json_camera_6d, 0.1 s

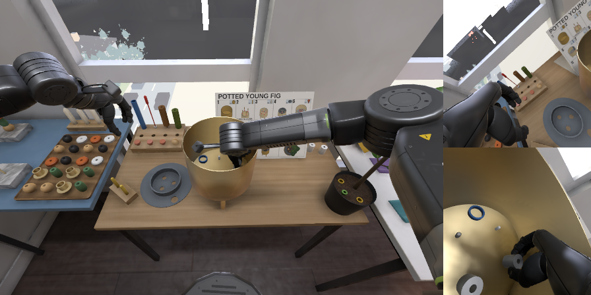R 57 57 659, 20 74 64, 5 -66 75, 19, tips 15 29 124, 24 64 125, 6 62 125, -10 43 55, -22 42 51. L -295 -66 551, 0 68 73, -7 73 -68, 46, tips 15 -17 124, 24 -77 126, 7 -77 126, -10 -40 66, -22 -39 59. Base. Head 3 46. Camera 684, 0 -67 -74
{"right": {"position": [0.057, 0.057, 0.659], "rotation": [-0.979, 0.120, 0.165, 0.046, -0.660, 0.749], "gripper": 0.019, "thumb": [0.015, 0.029, 0.124], "index": [0.024, 0.064, 0.125], "middle": [0.006, 0.062, 0.125], "ring": [-0.010, 0.043, 0.055], "little": [-0.022, 0.042, 0.051]}, "left": {"position": [-0.295, -0.066, 0.551], "rotation": [0.998, 0.047, -0.045, -0.066, 0.731, -0.680], "gripper": 0.046, "thumb": [0.015, -0.017, 0.124], "index": [0.024, -0.077, 0.126], "middle": [0.007, -0.077, 0.126], "ring": [-0.010, -0.040, 0.066], "little": [-0.022, -0.039, 0.059]}, "base": [0.000, 0.000, 0.000], "head": [0.052, 0.803]}

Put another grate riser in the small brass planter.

{"right": {"position": [0.058, 0.060, 0.663], "rotation": [-0.979, 0.119, 0.165, 0.046, -0.661, 0.749], "gripper": 0.004, "thumb": [0.017, 0.043, 0.120], "index": [0.023, 0.055, 0.123], "middle": [0.006, 0.057, 0.123], "ring": [-0.011, 0.043, 0.056], "little": [-0.021, 0.041, 0.051]}, "left": {"position": [-0.295, -0.066, 0.551], "rotation": [0.998, 0.048, -0.045, -0.066, 0.731, -0.679], "gripper": 0.045, "thumb": [0.015, -0.017, 0.124], "index": [0.024, -0.077, 0.126], "middle": [0.007, -0.077, 0.126], "ring": [-0.010, -0.040, 0.066], "little": [-0.021, -0.039, 0.059]}, "base": [0.000, 0.000, 0.000], "head": [0.051, 0.804]}
